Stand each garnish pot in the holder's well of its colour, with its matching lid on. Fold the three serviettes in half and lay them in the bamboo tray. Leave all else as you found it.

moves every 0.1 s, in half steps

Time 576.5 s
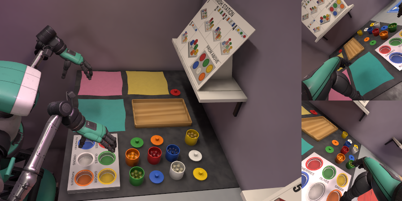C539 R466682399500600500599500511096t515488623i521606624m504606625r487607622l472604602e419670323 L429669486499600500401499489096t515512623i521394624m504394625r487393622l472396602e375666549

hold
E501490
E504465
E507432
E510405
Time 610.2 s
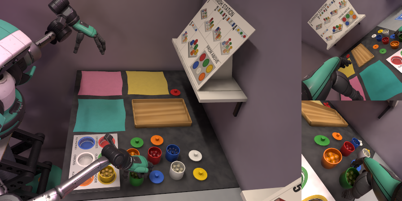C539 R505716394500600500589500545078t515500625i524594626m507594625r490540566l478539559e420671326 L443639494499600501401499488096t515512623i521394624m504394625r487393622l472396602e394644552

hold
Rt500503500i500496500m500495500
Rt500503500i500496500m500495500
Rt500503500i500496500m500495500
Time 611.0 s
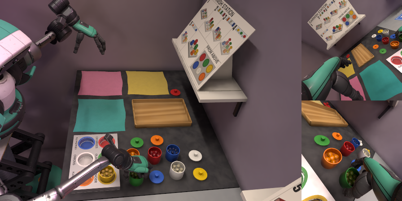C539 R505716394500600500589500545060t515507625i524584626m506582625r490540566l478539559e420671326 L443639494499600501401499488096t515512623i521394624m504394625r487393622l472396602e394644552

Rt500504500i500495500m500501500
Ri500495500m500502500
Rt500504500i500495500
Rt500501500i500499500m500498500
Rt500507499i500497499m500496499r500500499l500500499
Rt501513499i499494499m500493499r500500497l501500497
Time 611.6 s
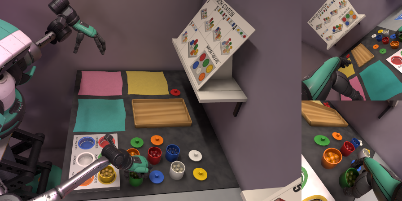C539 R505716394500600500589500545055t515510625i524579625m506581625r490540566l478539559e420671326 L443639494499600501401499488096t515512623i521394624m504394625r487393622l472396602e394644552

Rt501514499i499493499m500494499
Rt501515499i499491499m500492499r500500497l501501497
Rr500500497l501501498
Ri499491499l500500498
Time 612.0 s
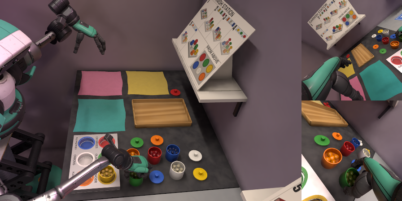C539 R505716394500600500589500545053t515511625i524578625m506580625r490540562l479540556e420671326 L443639494499600501401499488096t515512623i521394624m504394625r487393622l472396602e394644552

Rr500500497l500500498
hold
R498494500r500501497l500501498
R498484500
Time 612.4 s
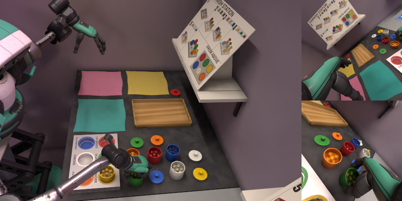C539 R505716394500600500589500545053t515511625i524578625m506580625r490541558l479540553e420671326 L443639494499600501401499488096t515512623i521394624m504394625r487393622l472396602e394644552

R500472500
R500460500r499501498l500501498
R494450503
R487440508500498500500
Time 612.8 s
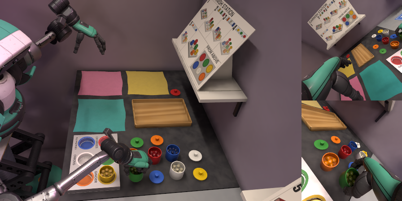C539 R505707394500600500589499545053t515511625i524578625m506580625r490542556l478541551e421669326 L443639494499600501401499488096t515512623i521394624m504394625r487393622l472396602e394644552

R476442514500496500500r500502499
R463450522500494500500
R452468529500492500500
R441486537500490500500
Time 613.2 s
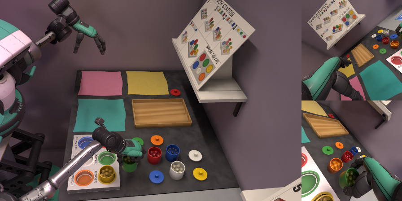C539 R496699399501600501587499549053t515511625i524578625m506580625r490543556l478541551e420666325 L443639494499600501401499488096t515512623i521394624m504394625r487393622l472396602e394644552

R433498542500488502500
R426500547500488502500
R428500549500488500500
R436502544500490500500
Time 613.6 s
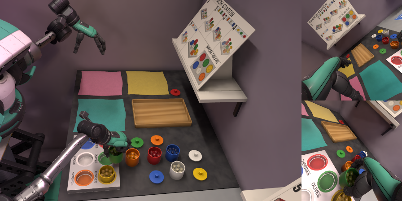C539 R482699409501600500583499556053t515511625i524578625m506580625r490543556l478541551e418666323 L443639494499600500401499488096t515512623i521394624m504394625r487393622l472396602e394644552

R449506536500492502500
R462514528500494502500
R473524520
R480536517500498500500
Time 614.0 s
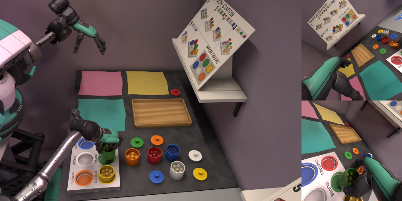C539 R474703414500600500581499559053t515511625i524578625m506580625r490543556l478541551e418668323 L443639494499600501401499488096t515512623i521394624m504394625r487393622l472396602e394644552

R486538512500498500500
R491530507e498502500
R496520503
hold
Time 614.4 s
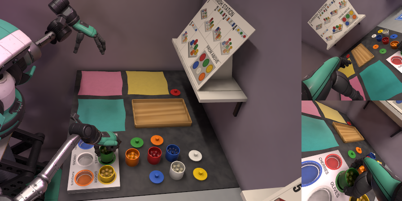C539 R473709415500600500580499560053t515511625i524578625m506580625r490543556l478541551e417669323 L443639494499600501401499488096t515512623i521394624m504394625r487393622l472396602e394643552

hold
hold
R498504500
R498508500
R498512498
